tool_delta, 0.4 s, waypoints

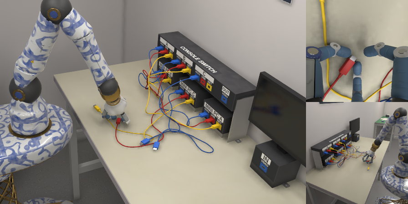R -76 903 1292, 16 87 47, 96 -25 13, 27, tips 0 -21 132, 20 11 133, -18 11 132. Base. Camera 909, 4 53 84, 100 -7 0

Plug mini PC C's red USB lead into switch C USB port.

R477493487507504487499t500499501i499500500m500499500 B500500500
